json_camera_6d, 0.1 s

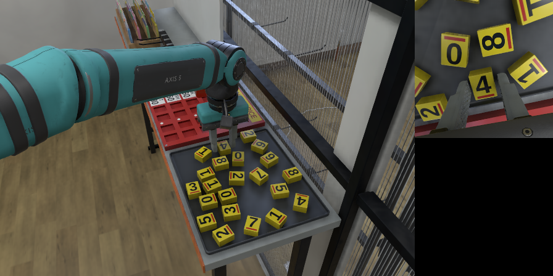R 39 15 872, 4 76 65, -95 22 -20, 36. Camera 606, -4 -76 -65
{"arm": {"position": [0.039, 0.015, 0.872], "rotation": [0.294, 0.608, -0.737, -0.955, 0.222, -0.198], "gripper": 0.036}}

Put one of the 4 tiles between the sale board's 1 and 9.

{"arm": {"position": [0.040, 0.016, 0.872], "rotation": [0.294, 0.608, -0.737, -0.955, 0.222, -0.198], "gripper": 0.000}}
